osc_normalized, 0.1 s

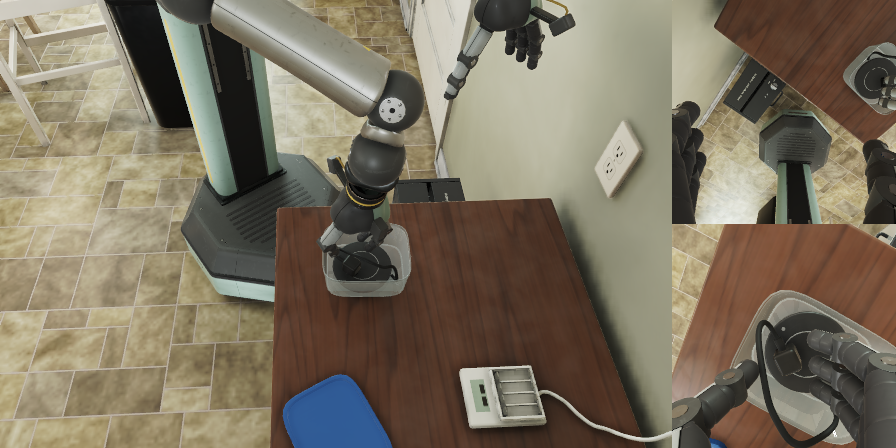R 628 -132 90, -16 -5 -99, 4 100 -6, 40, tips 0 -30 145, 23 27 147, 0 28 147, -23 28 147. L 627 128 324, 0 0 -100, 0 -100 0, 126, tips 0 76 145, 23 -74 147, 0 -74 147, -23 -74 147. Camera 1020 -442 813, -48 35 -80, 59 81 0

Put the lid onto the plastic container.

[-0.004, -0.008, 0.091, -0.002, -0.085, -0.012, 0.36, 0.000, 0.000, 0.000, 0.000, 0.000, 0.000, 0.000, 0.000, 0.000, 0.000, 0.000, 0.000, 0.000, 0.000, 0.000, 0.000, 0.000, 0.000, -1.00, 0.000, 0.000, 0.000, 0.000, 0.000, 0.000, 0.000, 0.000, 0.000, 0.000, 0.000, 0.000]
